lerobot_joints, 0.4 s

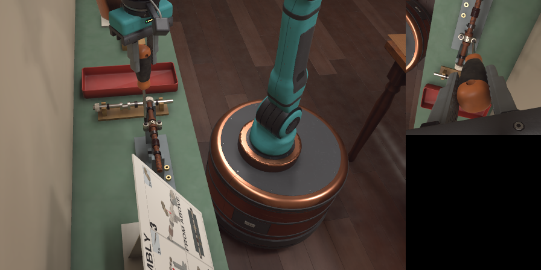R joints -21 4 72 0 104 90, 630 214 1182, 0 0 -100, 94 35 0, 31. Camera 783 827 1684, -29 -59 -75, -93 36 8
{"j1.pos": -20.6, "j2.pos": 3.8, "j3.pos": 72.0, "j4.pos": -0.1, "j5.pos": 104.0, "j6.pos": 89.9, "grip.pos": 28}

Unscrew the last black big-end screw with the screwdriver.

{"j1.pos": -20.6, "j2.pos": 3.6, "j3.pos": 72.9, "j4.pos": 0.0, "j5.pos": 103.4, "j6.pos": 89.9, "grip.pos": 0}
